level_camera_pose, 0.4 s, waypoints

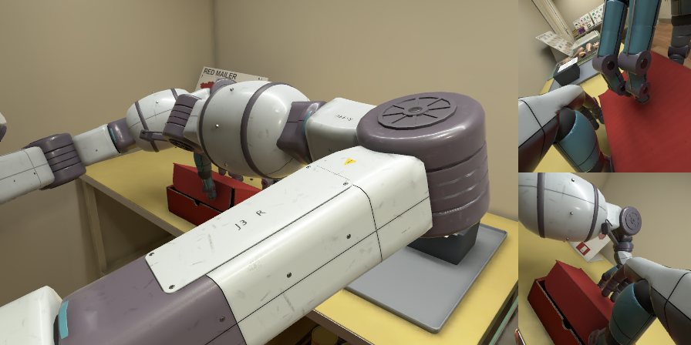R -92 404 898, 7 97 25, 29 -26 92, 66, tips 22 13 153, 30 99 155, 6 99 154. L -16 478 996, -4 100 -7, -80 1 61, 63, tips 22 -17 153, 30 -100 155, 6 -99 155. Base. Camera 1377, 0 40 92, 100 0 0
R477601474507597525529474592066t500500500i500500500m500500500 L496620499496600493420501561063t500500500i500500500m500500500 B500500500

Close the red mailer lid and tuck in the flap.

R478602475507597524529475592049t497508500 L496620499496600494420501560062t502499500i501500500
